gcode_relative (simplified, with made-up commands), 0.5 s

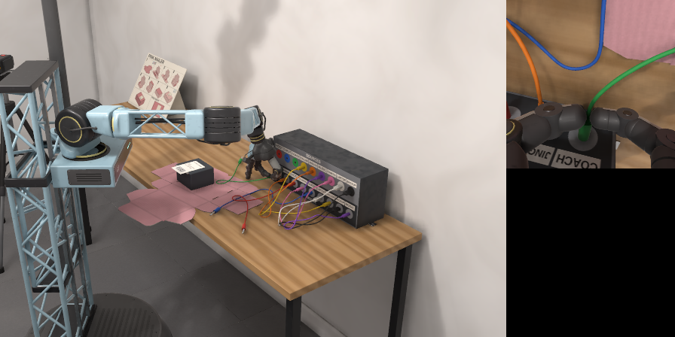R 708 295 39, 30 5 -95, -65 75 -16, 3, tips 0 -17 158, 30 111 168, 0 9 157, -30 117 164. Base. Camera 610 -1929 1112, 1 91 -42, 100 -1 0

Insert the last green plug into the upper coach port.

G91 G1 X-2.1 Y-1.9 Z1.9 A0.0 B0.0 C0.0 S20.3
M100 (thumb) 0.0 -0.4 -0.2
M100 (index) 0.0 4.5 -3.8
M100 (middle) 0.0 1.2 0.2
M100 (ring) 0.0 1.1 -1.1
